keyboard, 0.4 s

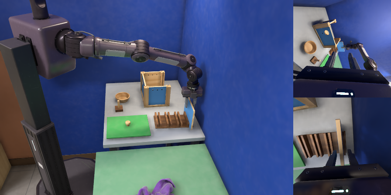R 271 785 1120, 0 100 0, 100 0 7, 35. L -285 585 1386, 95 29 -14, 25 -94 -25, 40. Base. Camera 1766, 1 55 84, 100 -2 0

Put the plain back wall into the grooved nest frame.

R> x35
